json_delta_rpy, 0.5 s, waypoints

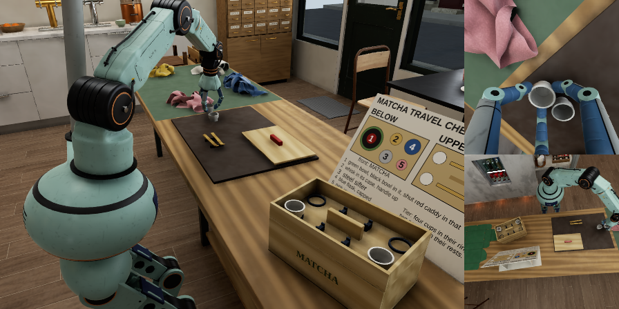R 412 499 55, -4 15 -99, 29 -95 -15, 38, tips 0 -25 146, 23 14 146, -24 14 146. Base. Camera -55 -878 583, 34 82 -47, 92 -39 -2

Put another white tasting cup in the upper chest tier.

{"arm": {"position": {"x": 0.5, "y": 0.5, "z": 36.3}, "rotation": {"roll": 0.0, "pitch": 0.1, "yaw": 0.0}, "grip": 0.16, "thumb": {"thumb_x": 0.0, "thumb_y": 16.0, "thumb_z": -7.0}, "index": {"index_x": -21.0, "index_y": -12.0, "index_z": -10.0}, "middle": {"middle_x": 21.8, "middle_y": -13.0, "middle_z": -10.9}}}
